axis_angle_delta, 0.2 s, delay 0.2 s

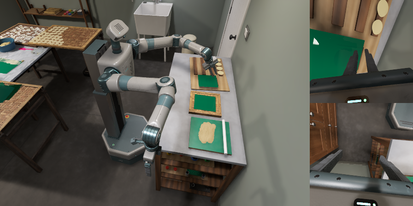R 496 -636 1049, 0 0 -100, 0 100 0, 128. L 795 371 943, 44 17 -88, 73 50 46, 24. Base. Camera 637 -1054 1971, -19 66 -72, 96 26 -1

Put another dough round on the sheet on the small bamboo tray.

right position: 0.0 0.0 0.0; rotation: -0.62 -0.79 0.03 0.1
left position: 1.7 10.1 -1.0; rotation: 0.36 -0.28 -0.89 21.7; gripper: 1.3
base: 0.0 0.0 0.0
